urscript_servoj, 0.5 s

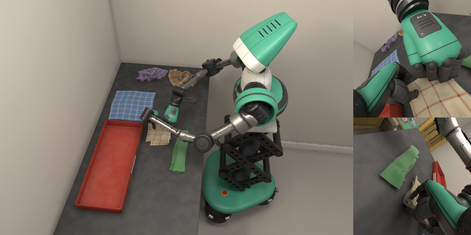R joints 55 20 -66 95 56 -59 -33, 472 93 872, 31 1 -95, -1 100 0, 13, tips 15 27 124, 15 66 126, 7 43 74, -10 41 64, -21 39 59. L joints 53 19 -35 67 72 -86 -65, 556 90 872, 0 0 -100, -1 100 0, 13, tips 15 -27 124, 15 -66 125, 7 -44 72, -10 -41 64, -21 -39 58. Torso joints 277. Base. Camera 272 1253 2229, 9 -67 -74, -99 -13 0
servoj([0.9627, 0.3481, -1.1480, 1.6621, 0.9830, -1.0292, -0.5794]) # right
rq_move(221) # right
set_thumb([0.015, 0.027, 0.124]) # right
set_index([0.015, 0.066, 0.126]) # right
set_middle([0.007, 0.043, 0.074]) # right
set_ring([-0.010, 0.041, 0.064]) # right
set_little([-0.021, 0.039, 0.059]) # right
servoj([0.9284, 0.3360, -0.6157, 1.1687, 1.2612, -1.4979, -1.1377]) # left
rq_move(220) # left
set_thumb([0.015, -0.027, 0.124]) # left
set_index([0.015, -0.066, 0.125]) # left
set_middle([0.007, -0.044, 0.072]) # left
set_ring([-0.010, -0.041, 0.064]) # left
set_little([-0.021, -0.039, 0.058]) # left
set_torso([0.277])
set_base([0.000, 0.000, 0.0000])

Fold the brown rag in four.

servoj([0.9621, 0.3908, -1.1305, 1.7012, 1.0071, -1.0416, -0.5895]) # right
rq_move(194) # right
set_thumb([0.015, 0.020, 0.124]) # right
set_index([0.015, 0.074, 0.126]) # right
set_middle([0.006, 0.043, 0.075]) # right
set_ring([-0.010, 0.040, 0.066]) # right
set_little([-0.021, 0.039, 0.060]) # right
servoj([0.9428, 0.3097, -0.6266, 1.1696, 1.2491, -1.4959, -1.1086]) # left
rq_move(192) # left
set_thumb([0.015, -0.019, 0.124]) # left
set_index([0.015, -0.074, 0.125]) # left
set_middle([0.007, -0.044, 0.073]) # left
set_ring([-0.010, -0.040, 0.065]) # left
